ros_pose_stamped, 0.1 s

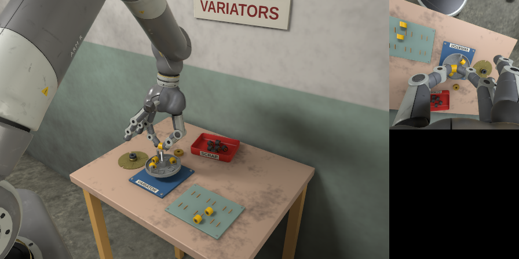R 524 355 155, -19 2 -98, -46 88 11, 9, tips 0 -17 175, 30 97 175, 0 15 177, -30 97 175. Camera 127 -366 665, 50 70 -50, 80 -59 -3
pose: {position: {x: 0.5243, y: 0.3553, z: 0.1547}, orientation: {x: 0.242, y: -0.966, z: -0.033, w: 0.088}}
gripper: {position: 0.0085}
thumb: {thumb_x: 0.0000, thumb_y: -0.0170, thumb_z: 0.1750}
index: {index_x: 0.0303, index_y: 0.0967, index_z: 0.1753}
middle: {middle_x: 0.0000, middle_y: 0.0148, middle_z: 0.1772}
ring: {ring_x: -0.0303, ring_y: 0.0966, ring_z: 0.1753}

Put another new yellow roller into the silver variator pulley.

pose: {position: {x: 0.5209, y: 0.3652, z: 0.1125}, orientation: {x: 0.318, y: -0.942, z: -0.044, w: 0.097}}
gripper: {position: 0.0000}
thumb: {thumb_x: 0.0000, thumb_y: 0.0016, thumb_z: 0.1659}
index: {index_x: 0.0303, index_y: 0.0946, index_z: 0.1765}
middle: {middle_x: 0.0000, middle_y: -0.0144, middle_z: 0.1619}
ring: {ring_x: -0.0303, ring_y: 0.0946, ring_z: 0.1761}
